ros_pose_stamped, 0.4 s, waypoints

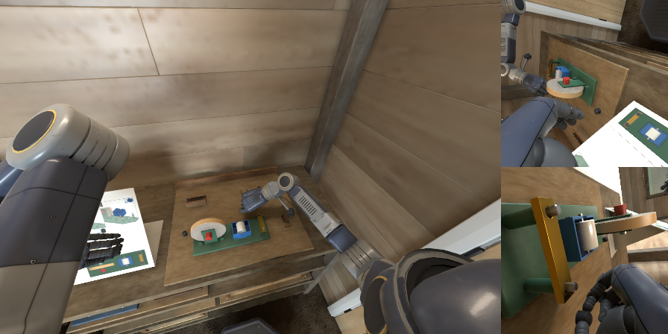R 547 -109 894, 54 20 -82, -34 94 0, 5, tips 18 32 107, 18 60 109, 7 44 63, -10 41 57, -22 41 52. L 397 345 1055, 63 5 -78, 22 95 24, 96, tips 15 12 123, 21 -106 124, 4 -106 125, -13 -107 122, -28 -104 102. Base. Camera 116 -20 1513, 73 -18 -66, -23 -97 0
right_pose: {position: {x: 0.5474, y: -0.1087, z: 0.8941}, orientation: {x: -0.164, y: 0.939, z: 0.052, w: 0.298}}
right_gripper: {position: 0.0051}
right_thumb: {thumb_x: 0.0176, thumb_y: 0.0318, thumb_z: 0.1068}
right_index: {index_x: 0.0180, index_y: 0.0596, index_z: 0.1085}
right_middle: {middle_x: 0.0066, middle_y: 0.0443, middle_z: 0.0632}
right_ring: {ring_x: -0.0100, ring_y: 0.0413, ring_z: 0.0566}
right_little: {little_x: -0.0215, little_y: 0.0410, little_z: 0.0518}
left_pose: {position: {x: 0.3969, y: 0.3451, z: 1.0550}, orientation: {x: 0.146, y: 0.931, z: 0.077, w: 0.325}}
left_gripper: {position: 0.0960}
left_thumb: {thumb_x: 0.0150, thumb_y: 0.0120, thumb_z: 0.1231}
left_index: {index_x: 0.0211, index_y: -0.1057, index_z: 0.1242}
left_middle: {middle_x: 0.0040, middle_y: -0.1062, middle_z: 0.1253}
left_ring: {ring_x: -0.0126, ring_y: -0.1069, ring_z: 0.1215}
left_little: {little_x: -0.0281, little_y: -0.1044, little_z: 0.1022}
base: {forward: 0.0000, left: 0.0000, turn_left: 0.000}

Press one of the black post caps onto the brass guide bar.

right_pose: {position: {x: 0.5187, y: -0.1256, z: 0.9204}, orientation: {x: -0.032, y: 0.953, z: 0.010, w: 0.302}}
right_gripper: {position: 0.0000}
right_thumb: {thumb_x: 0.0186, thumb_y: 0.0398, thumb_z: 0.1018}
right_index: {index_x: 0.0200, index_y: 0.0496, index_z: 0.1025}
right_middle: {middle_x: 0.0066, middle_y: 0.0445, middle_z: 0.0628}
right_ring: {ring_x: -0.0100, ring_y: 0.0433, ring_z: 0.0556}
right_little: {little_x: -0.0215, little_y: 0.0420, little_z: 0.0508}
left_pose: {position: {x: 0.3970, y: 0.3459, z: 1.0546}, orientation: {x: 0.145, y: 0.931, z: 0.075, w: 0.325}}
base: {forward: 0.0002, left: 0.0001, turn_left: 0.000}
